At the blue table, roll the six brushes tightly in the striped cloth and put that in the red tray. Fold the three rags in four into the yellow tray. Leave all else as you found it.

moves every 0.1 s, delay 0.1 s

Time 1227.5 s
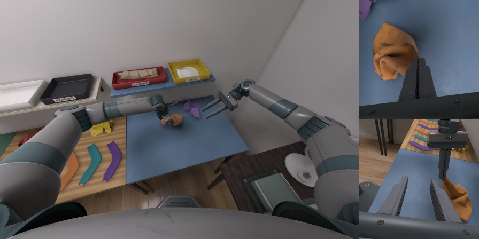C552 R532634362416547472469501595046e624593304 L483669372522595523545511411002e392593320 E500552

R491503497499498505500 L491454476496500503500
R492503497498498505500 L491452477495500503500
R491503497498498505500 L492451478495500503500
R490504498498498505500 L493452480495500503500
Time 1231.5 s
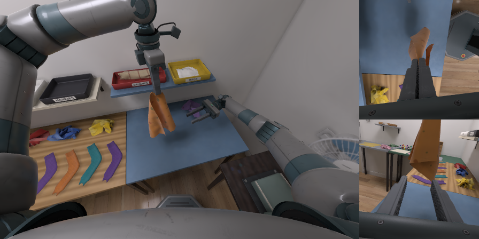C552 R512642360411510455455500589049e595611312 L474582346500600499545500410002e393530327 E500552

hold
hold
hold
hold
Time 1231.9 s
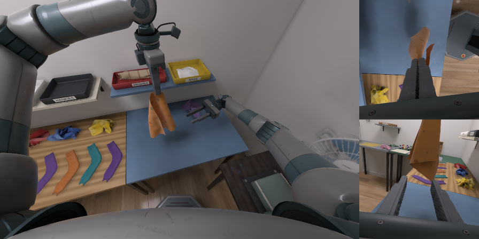C552 R512642360411510455455500589049e595611312 L474582346500600499545500410002e393530327 E500552

hold
hold
hold
hold
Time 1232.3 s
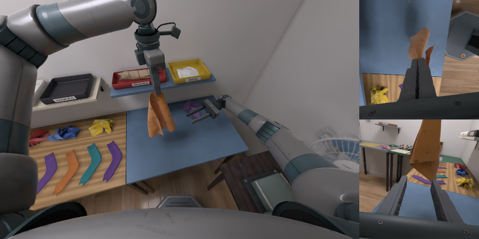C552 R512642360411510455455500589049e595611312 L474582346500600499545500410002e393530327 E500552

hold
hold
hold
hold
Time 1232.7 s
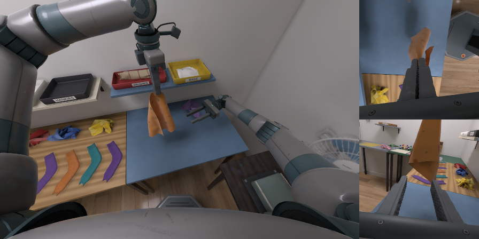C552 R512642360411510455455500589049e595611312 L474582346500600499545500410002e393530327 E500552

hold
hold
hold
hold
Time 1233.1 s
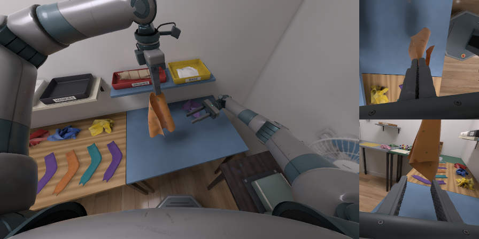C552 R512642360411510455455500589049e595611312 L474582346500600499545500410002e393530327 E500552

hold
hold
hold
hold
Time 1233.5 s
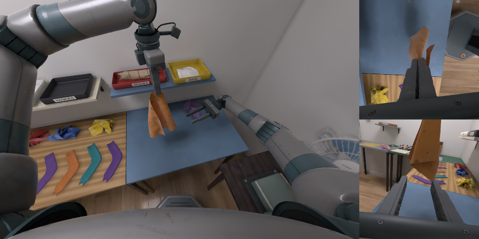C552 R512642360411510455455500589049e595611312 L474582346500600499545500410002e393530327 E500552

hold
hold
hold
hold
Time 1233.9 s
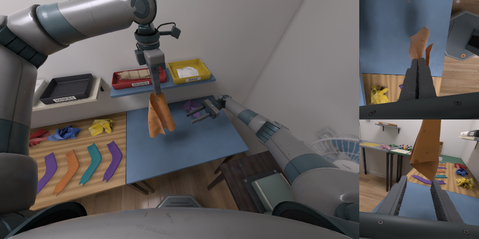C552 R512642360411510455455500589049e595611312 L474582346500600499545500410002e393530327 E500552

hold
hold
hold
hold
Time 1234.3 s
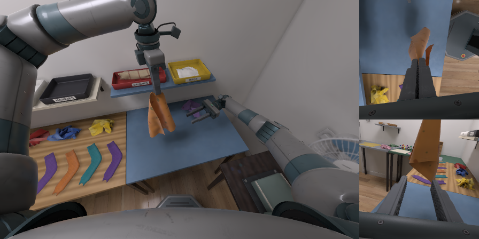C552 R512642360411510455455500589049e595611312 L474582346500600499545500410002e393530327 E500552

hold
hold
hold
hold
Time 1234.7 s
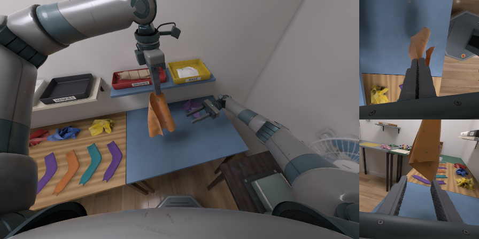C552 R512642360411510455455500589049e595611312 L474582346500600499545500410002e393530327 E500552

hold
R499499496500501500500 L500499499500498500500
R498498492500503500500 L500498499500496500500
R498498489500504500500 L500498499500493500500
R499497486500505500500 L500498498500492500500
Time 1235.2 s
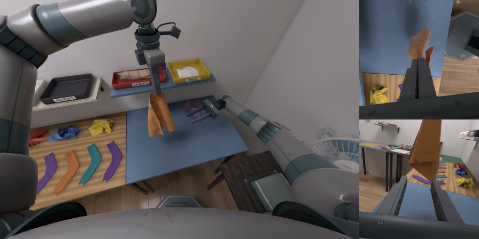C552 R511642359411510456456500590049e597612311 L474582346500600499547500411002e393530327 E500552

R499497485500506501500e520505484 L500499498501491500500
R498497484500506501500 L499499499501490500500
R497497484500506501500 L499499499500489500500
R497497484500506501500 L499499499500489500500
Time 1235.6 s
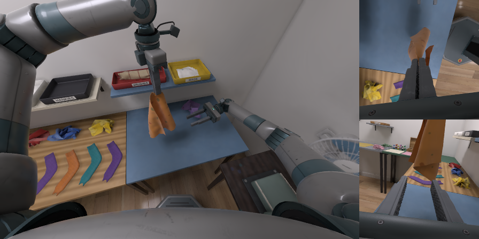C552 R511642355408510463463500593049e605614304 L474582346500600500556500417002e392530327 E500552

R497497485500506501500 L500499499500489500500
R497497485499506501500 L500499499500490500500
R495497485499506501500 L500499498500490500500
R494497485500506501500 L499499498500489500500
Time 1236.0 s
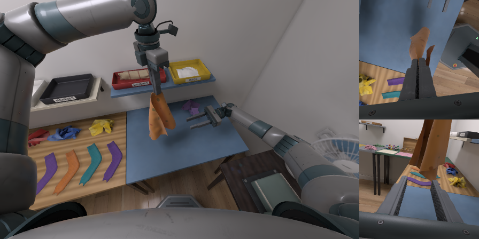C552 R510641350405509470470500595049e612616297 L474582346500600500567500426002e392529327 E500552

R492497484500507501500 L499498499500488500500
R491497485500507501500e513503484 L499498499500488500500
R490497484500507501500e512503485 L499499499500488500500
R490497485500506500497e510503486 L498499499500489500500
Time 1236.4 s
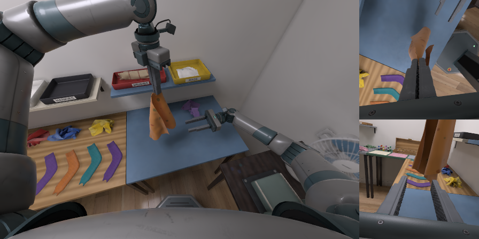C552 R507641344403508478478500597049e618618289 L474582346500600500577500436002e392528327 E500552

R490497485500506500500e507505486 L498499500500489500500
R491497487500505501500e506504487 L498499500500490500500
R493498489500505501500 L499499499500492500500
R494498492 L499499499501494500500
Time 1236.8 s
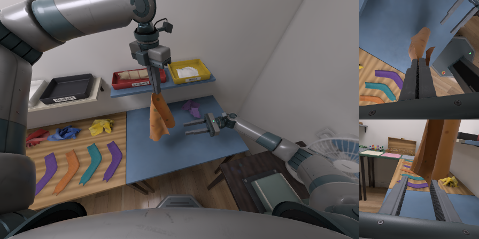C552 R504640340401508485485500599046e622619284 L473582347500600499585500447002e392528327 E500552

R496498495500502500500 L499499499501496500500
R498498497
hold
hold
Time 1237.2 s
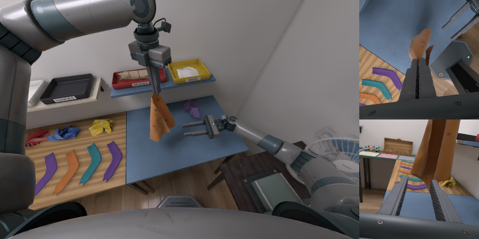C552 R502639338401507488488500599046e623619282 L473582347500600500588500452002e392527327 E500552

hold
hold
hold
hold
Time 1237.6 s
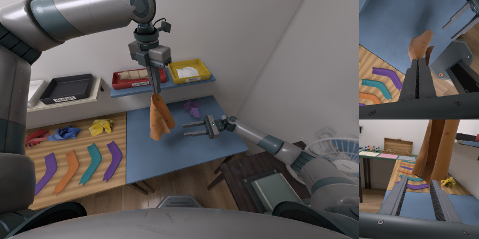C552 R502639338401507488488500599046e623619282 L473582347500600500588500452002e392527326 E500552

hold
hold
hold
hold
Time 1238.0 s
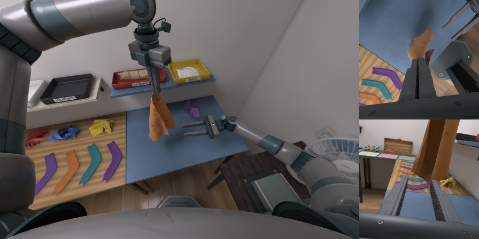C552 R502639338401507488488500599046e623619282 L473582347500600500588500452002e392527326 E500552

hold
hold
hold
hold
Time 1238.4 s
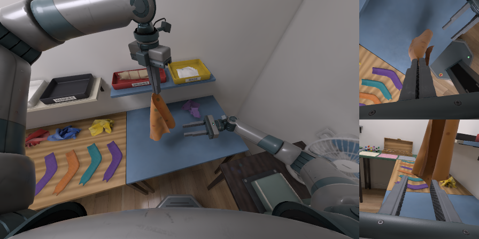C552 R502639338401507488488500599046e623619282 L473582347500600500588500452002e392527326 E500552

hold
hold
hold
hold
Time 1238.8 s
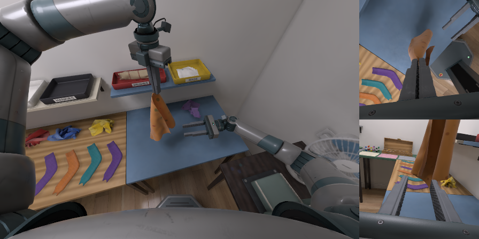C552 R502639338401507488488500599046e623619282 L473582347500600500588500452002e392527326 E500552

hold
hold
hold
hold
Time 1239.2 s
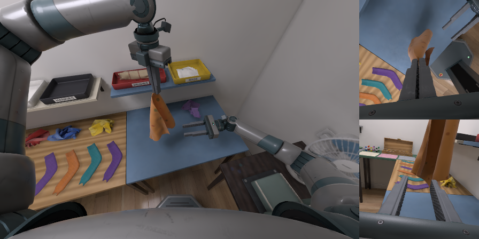C552 R502639338401507488488500599046e623619282 L473582347500600500588500452002e392527326 E500552

hold
hold
hold
hold
hold
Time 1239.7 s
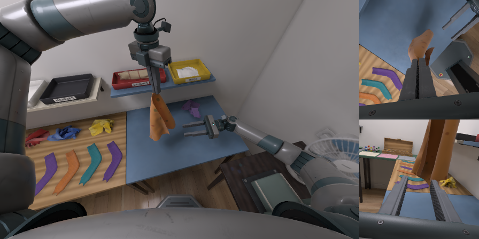C552 R502639338401507488488500599046e623619282 L473582347500600500588500452002e392527326 E500552

hold
hold
hold
hold
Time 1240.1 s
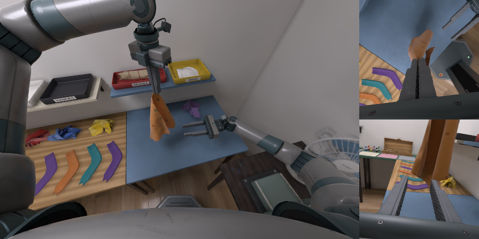C552 R502639338401507488488500599046e623619282 L473582347500600500588500452002e392527326 E500552

hold
hold
hold
hold
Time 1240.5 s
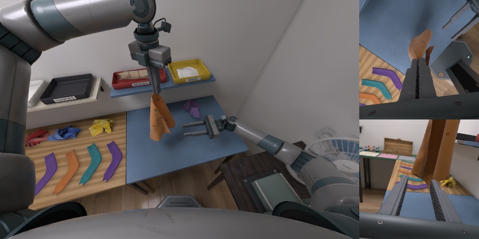C552 R502639338401507488488500599046e623619282 L473582347500600500588500452002e392527326 E500552

hold
hold
R498499499
R489499498500501500500
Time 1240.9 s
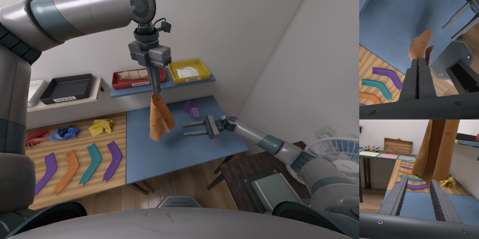C552 R502639338401507488488500599046e623619282 L473582347500600500588500452002e392527326 E500552

R477499497500502500500
R468499496500503500500
R463498495500503500497
R463499495500503500500e483508510
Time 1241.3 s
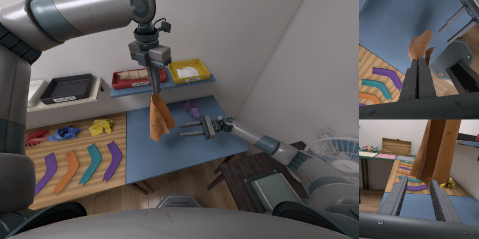C552 R496639337401507490490500600046e620621283 L473582347500600500588500452002e392527326 E500552

R464499495500503500500e483506511
R469499496500503500500
R474499496500503500500
R484499497
